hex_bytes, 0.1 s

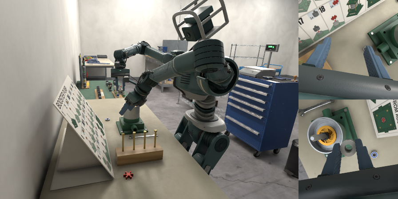R -162 281 1110, 6 94 -33, -98 -1 -19, 27. L -96 318 850, -52 81 27, 46 0 89, 62. Base. Camera 523, 1 29 96, 100 -4 0

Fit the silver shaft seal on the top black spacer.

87A7337B881A7F27B6FF68008008008008008006FA800800800
